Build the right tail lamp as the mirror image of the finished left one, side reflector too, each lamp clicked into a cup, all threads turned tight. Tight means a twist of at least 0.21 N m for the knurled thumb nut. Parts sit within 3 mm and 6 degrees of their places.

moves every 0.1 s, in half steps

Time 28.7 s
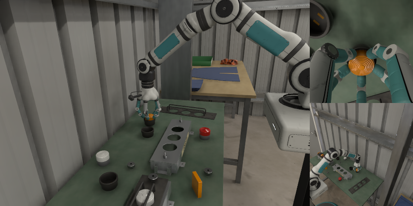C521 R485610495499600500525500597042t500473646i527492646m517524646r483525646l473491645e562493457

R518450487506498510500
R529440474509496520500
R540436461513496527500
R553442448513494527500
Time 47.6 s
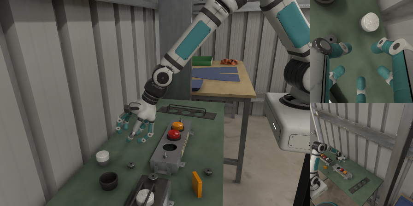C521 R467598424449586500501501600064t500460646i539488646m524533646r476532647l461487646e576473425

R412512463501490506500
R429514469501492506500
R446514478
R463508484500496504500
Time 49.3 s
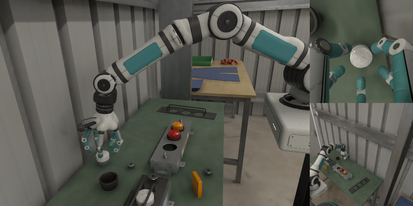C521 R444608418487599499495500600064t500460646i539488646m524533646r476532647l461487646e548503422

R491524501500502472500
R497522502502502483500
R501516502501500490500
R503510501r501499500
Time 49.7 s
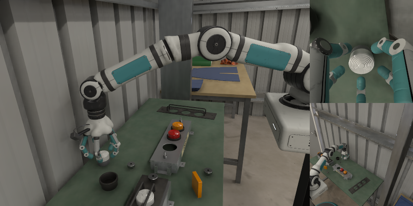C521 R443612418499600500496500600064t500460646i539487646m524533646r476532647l461487646e541518422

R503504501499500498500t500504500i497501500m498497500r503496500l503501500
Ri496501500l504501500
Rt500504500m498497500r503496500
Rt500504501i496501501m498497501r503496500l504501501
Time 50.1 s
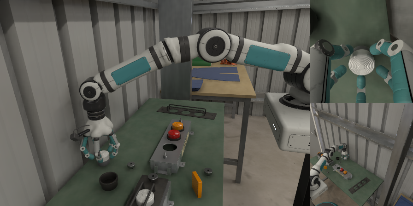C521 R443613418500600500496500600057t500464646i535488646m522530646r479529647l465488646e541519422

Rt500504501i496501501m498497501r503496500l504502501
Rt500505500i496501500m497496500r503496500l504502500
Rt500506500i495502500m497495500r504496500l505502500
Rt500506500i495502500m497495500r504496500l506502500
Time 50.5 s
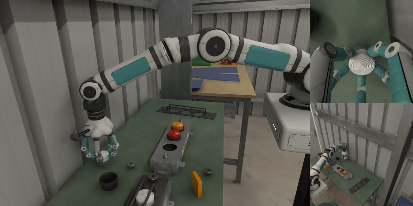C521 R443613418500600500496500600045t500470647i531490647m519526647r482524647l470490647e541519422

Rt500501500i495502500m497495500r501499500
Ri500500499m500499499l506502499
Rt500504498i496501498m497496498r503496498l503501498
Rt500511496i488504495m492490495r508489495l510503495
Rt500516493i480507491m487483491r512483490l517506491
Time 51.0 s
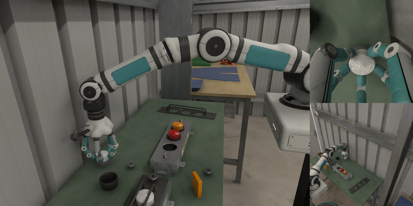C521 R443613418500600500496500600043t500471647i529490647m518525647r483523647l473491646e541519422

Rt500518492i477508489m486480488r514480488l521507489
hold
Rl520506490
Rm487480489
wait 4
R503496501r515482489
hold
hold
R503488501
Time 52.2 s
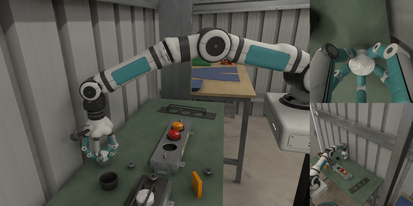C521 R443613418500600500496500600041t500472647i528491646m517525647r483523647l474492646e541519422

R503478498501498502500
R508462491500498507500
R515446478499496510500
R524438458500492512500
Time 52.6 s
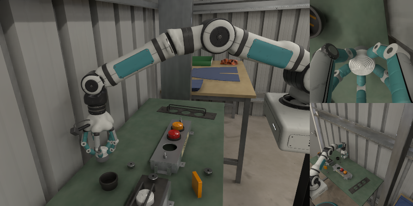C521 R444606415496600500494500600041t500472647i528491646m517525647r483523647l474492646e544511421

R532442440500488512500
R539458427500486507500m488479489l519507491
R538478422500486500500
R533498430499488491500
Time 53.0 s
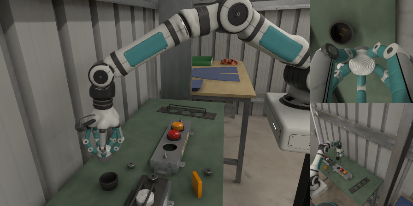C521 R452597400491600499484499599041t500472647i528491646m518524647r484523647l474492646e552498414

R527510443502490487500
R518512464502492487500
R513508479501494490500
hold
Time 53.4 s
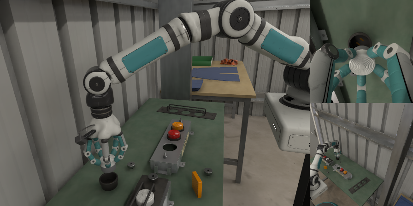C521 R455600391499600500479500598041t500472647i528490646m518524647r484523647l474492646e550502410

R504498500499500498500
hold
hold
R500502496
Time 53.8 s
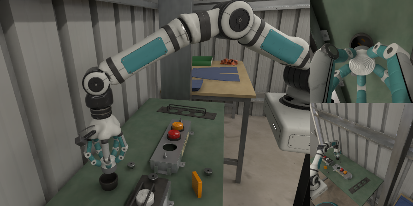C521 R456600390500600500478500598041t500472647i528490646m518524647r484523647l474492646e550502410

R498508489
R500518488
R499526491501500502500
R500532496i479509489l519505490
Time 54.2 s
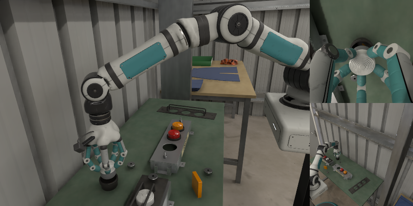C521 R455604388500600500478500598041t500472647i528490646m518524647r484523647l474492646e549505408

R501534497
R503532501
R503528501498500501500
R503522501
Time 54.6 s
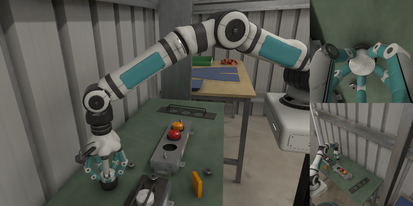C521 R455612387500600500478500598041t500472647i528491646m518524647r484523647l474492646e547508408

R503520501
R504524502
R504526502i478507489m486481489r514481489l520506490
hold
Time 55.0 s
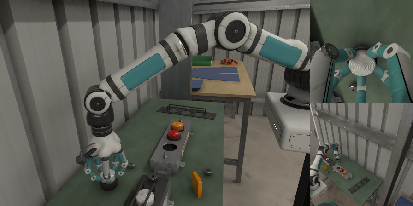C521 R455612387499600500478500598041t500472646i528491646m517524647r483523646l474492645e547509408

hold
R503512501
R504498502
R504490502
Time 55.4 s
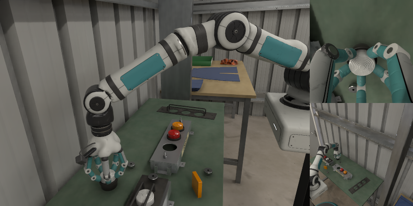C521 R455612387499600500478500598041t500472647i528491646m517525647r483523647l474492646e547509408

R506480503
R513464506498502508500
R519452512497504515500
R531448521496504525500
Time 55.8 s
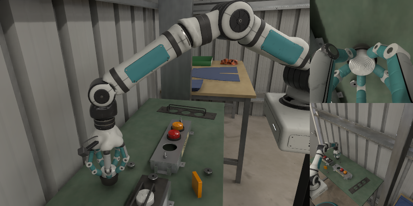C521 R456606388494600499480500598041t500472647i528491646m517525647r483523647l474492646e551500409

R538448526493506532500
R548450532491508537500
R553458536491508540500
R561464541491508537500
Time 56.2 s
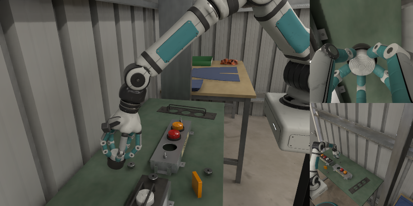C521 R465596395467594494485501599041t500472647i528491646m517525647r483523647l474492646e569479415

R573470550492512530500
R582478559495514519500
R588488565497516506500
R588498565499516494500
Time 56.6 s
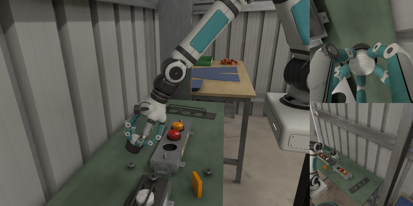C521 R482591407452587494494504600041t500472647i528491646m517525647r483523647l474492646e586467420

R584504562500514479500
R574510557502514467500
R563514549503512457500
R552516542503510452500
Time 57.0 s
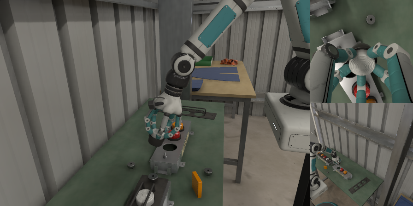C521 R498593419471596499505503600041t500472647i528491646m517525647r483523647l474492646e592465424

R541514534502508455500
R531510526501506465500
R522506518499504475500
R515504510501502486500
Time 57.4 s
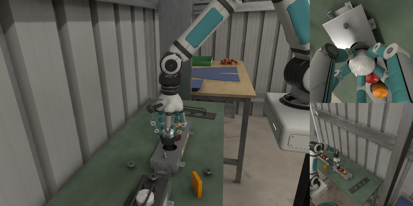C521 R506596425497600500511501599041t500472647i528491646m517525647r483523647l474492646e585468425

R507500505
hold
hold
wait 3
R501500502
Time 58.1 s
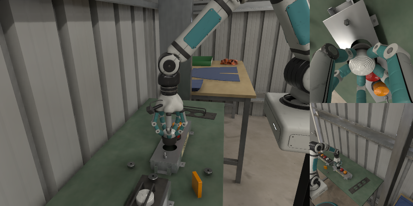C521 R507597425500600500511500599041t500472647i528491646m517525647r483523647l474492646e585468425

hold
hold
hold
R503504501i478506490m487480489l520508490
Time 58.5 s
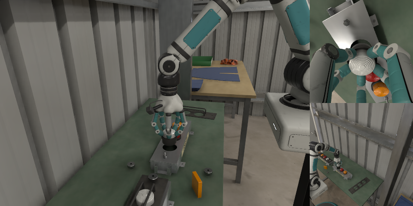C521 R506597426500600500511500599041t500472647i528491646m517525647r483523647l474492646e584468425

R503510501
R502518499499500498500
R502524499
R503526501
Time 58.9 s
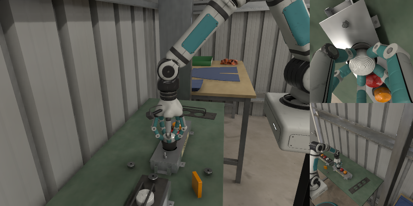C521 R506602425501600500511500599041t500472647i528490646m518524647r484523647l474492646e581470425

R503524501
R503522501
R503522501498500501500
R503516501i478507489l520506490
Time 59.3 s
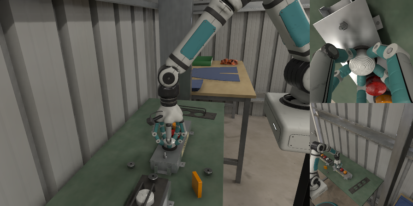C521 R506607425500600500511500599041t500472647i528490647m517525647r484523647l474492646e578472425

R503508501
R503504501
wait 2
R501500502
Rt500512495i483505493m489485493r511485492l516505493
R500498500t500504499i494502498m496495498r504495498l506502498
Rt500499500i501500500m501500500r500501500l500500499
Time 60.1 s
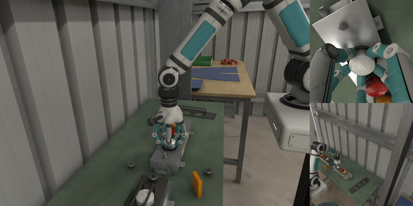C521 R506607425500600500511500599044t500471647i529490647m518526647r482524647l473492647e578472425

Rm501500500l500500499
R503500501m501500500r500500499l500500499
Rt500499500i501500500m501500500l500499500
Rt500497500i503499500m502502500r499502500l498499500
Rt500492499i507497499m504505499r496505499l494497500
Rt500494500i506498500r496506500l494497500
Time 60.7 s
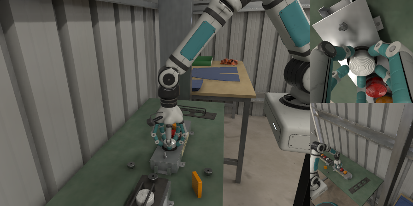C521 R506608425500600499511501599051t500467647i532489646m520528647r481527647l470491646e578472425

Ri503499500m502502499r497503500
Rr499501500
R503490501i499501500m500499500
R503482501501498502500t500498499i501500500m501501500r499501500l498499500
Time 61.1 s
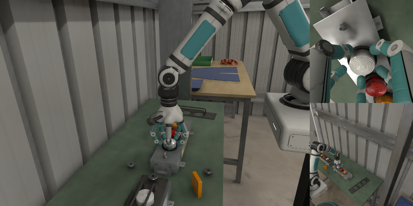C521 R506607425500600499511501599058t500463647i535489646m522530646r478530646l465489646e578472425

R508474493501490506500t500497499i503499500m502502500r498502500l497499500
R513468483500480512500t500497500
R518464471501466518500
R524464461502452524500r500501500
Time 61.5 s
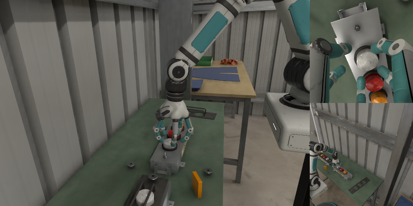C521 R509600420489599500491499600064t500460647i538488646m524532646r476532646l463488646e586467424

R529470451504440528500
R533478442507430528500
R535486436510424522500
R535490433513420515500
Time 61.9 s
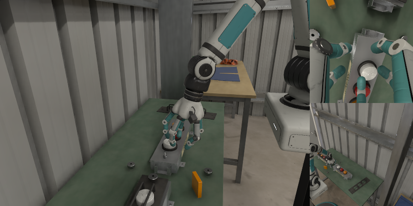C521 R515596407473596495442487580064t500460647i538487646m524532646r477532646l462488646e600462422

R538496430516416512500
R539500427518414511500
R537504428518414511500
R536506431517418513500
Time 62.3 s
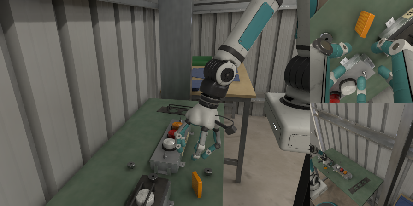C521 R523596391469595490408473526064t500460647i538487646m524532646r477532646l462488646e606461419

R533508442513428515500
R528508452509442516500
R520506467507460512500
R511504480505476509500
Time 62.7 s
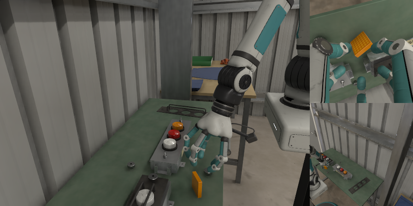C521 R528598381464592484408462488064t500460647i538487646m524532646r477532646l462488646e608460418

R506502490502488503500
hold
hold
hold
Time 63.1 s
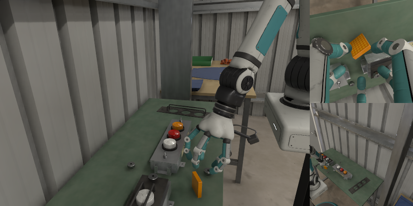C521 R528598380464592483409462484064t500460647i538487646m524532646r477532646l462488646e608460417

R498502501501500495500
R492506498505500488500
R483514494510500478500
R476520491514498469500
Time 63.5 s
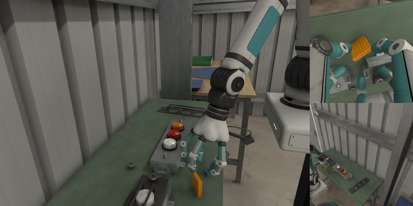C521 R526600379473595487406471483064t500460647i538487646m524532646r477532646l462488646e602462415

R475528489515498466500
R478532490516500468500
R485532495511500475500
R492528498507500484500
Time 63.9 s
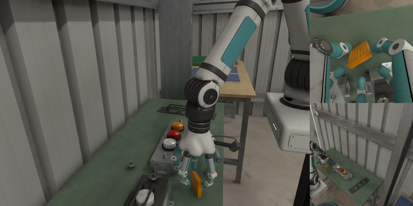C521 R522608377497600498402497480064t500460647i538487646m524532646r477532646l462488646e587469408

R498518501504500491500
R502510499
R503504501
hold
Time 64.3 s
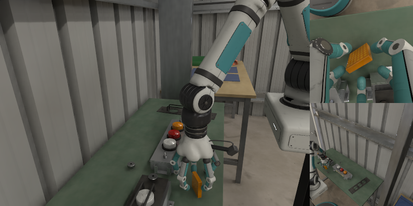C521 R522610377500600500402500480064t500460647i538487646m524532646r477532646l462488646e583471406

hold
Rt500502500i499501500m499499500r501499500l501501500
Rt500505500i496502500m497497500r503496500l504502500
Rt500505500
Rt500505500i496501500m497497500r503496500l504501500
Rt500505500i496501500m498497500r503496500l504501500
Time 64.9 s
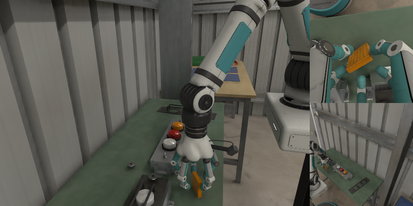C521 R522610377500600499402500480056t500465647i535489646m521530646r479529647l466489646e583471406

Rt500505500i496501500m498497500r503496500l504501500
Rt500505500i496501500m498496500r503496500l504501500
Rt500505500i500499500m498497500r503496500l499500500
Rt500505500i500499500m498497500r503496500l499500500
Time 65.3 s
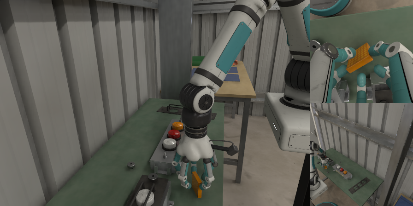C521 R522610377500600499402500480044t500472647i532490647m519526646r483524647l468490647e583471406

Rt500505500m497497500r503496500
Rt500505500m498497500r503496500
Rt500505500m498497500r503496500
Rt500505500m498496500r503496500
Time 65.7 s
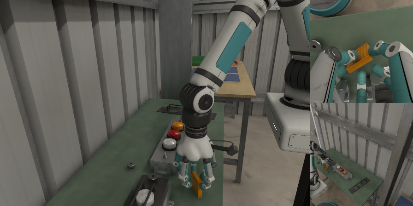C521 R522610377500600499402500480033t500478647i533489647m516523646r486519647l467490647e583471406

Rt500505500i500501500m498497500r503496500
Rt500505500m497497500r503496500
Rt500506500m497497500r503495500
Rt500506500m497496500r503495500
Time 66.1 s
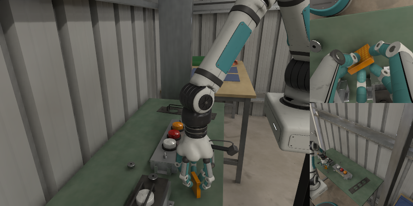C521 R522610377500600499402500480022t500484647i533490647m513519646r489515647l467490647e583471406

Rt500506500r503495500
Rt500506500m497496500r504495500
Rt500500499m497496500r501499499
Rm497496500
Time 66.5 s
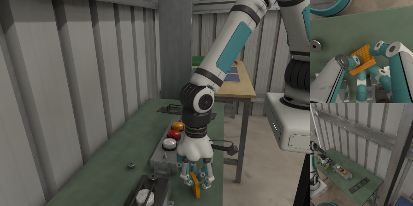C521 R522610377500600499402500480014t500488648i533490647m510515647r492513649l467490647e583471406

Rm497496500r500499498
Rm497496500
Rm498497500
Rt500506497i493502498m497495496r504493496l507502498
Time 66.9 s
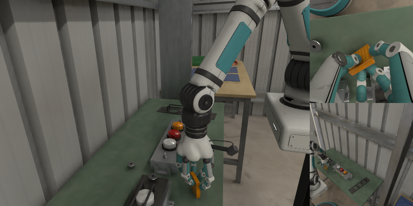C521 R522610377500600499402500480013t500486647i533490647m508512648r491513647l467490647e583471406

Rt500511494i486504495m493489492r508488492l514504495
Rt500514492i482506492m490486488r511485489l518505492
Rm491487490
Rr509486490
Ri484505493
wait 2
